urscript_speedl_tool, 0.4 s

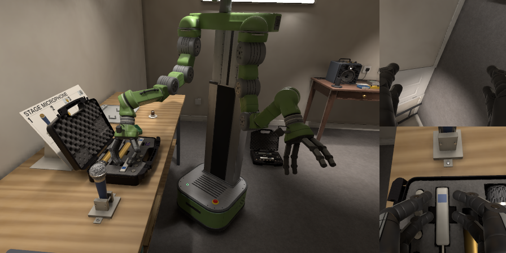R -253 515 722, -2 84 -55, -100 3 7, 30, tips 18 -23 147, 18 23 147, -18 22 146, -18 -23 146. L 397 417 571, 13 70 -71, -30 70 64, 126, tips 18 74 147, 18 -74 147, -18 -74 147, -18 74 147. Base. Camera 590, 1 44 90, 100 -3 0

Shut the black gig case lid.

speedl(in_tool([0.044, 0.022, -0.122, -0.19, -0.17, -0.04]), a=5) # right
rq_move(154) # right
set_thumb([0.000, -0.028, 0.001]) # right
set_index([0.000, 0.029, 0.000]) # right
set_middle([0.000, 0.027, -0.002]) # right
set_ring([0.000, -0.025, -0.002]) # right
speedl(in_tool([0.000, 0.000, 0.000, 0.00, 0.00, 0.00]), a=5) # left
rq_move(0) # left
set_thumb([0.000, 0.000, 0.000]) # left
set_index([0.000, 0.000, 0.000]) # left
set_middle([0.000, 0.000, 0.000]) # left
set_ring([0.000, 0.000, 0.000]) # left
set_base([0.000, 0.000, 0.000])
